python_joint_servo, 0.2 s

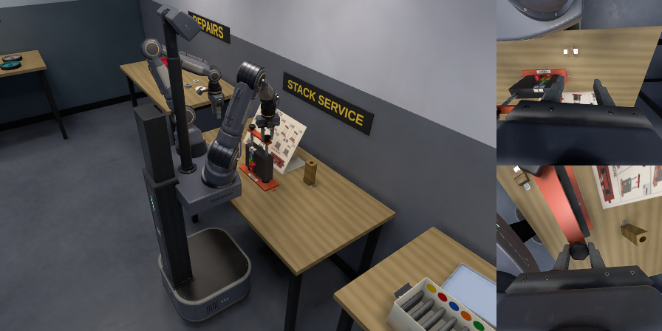R joints -36 28 -11 110 -16 53 145, 387 -63 1011, 0 0 -100, 95 -31 0, 34. L joints -7 -12 5 133 -21 64 -165, 254 219 1059, 0 0 -100, 12 99 0, 56. Torso joints 559. Base. Camera -499 -1262 1897, 44 68 -58, 84 -54 0
right.servo_j([-0.630, 0.492, -0.184, 1.913, -0.281, 0.924, 2.533])
right.gripper.move(0.034)
left.servo_j([-0.121, -0.209, 0.084, 2.326, -0.361, 1.119, -2.885])
left.gripper.move(0.056)
torso.move(0.559)
base.move(0.000, 0.000, 0.000)

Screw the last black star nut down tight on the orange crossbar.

right.servo_j([-0.633, 0.493, -0.188, 1.913, -0.278, 0.923, 2.549])
right.gripper.move(0.056)
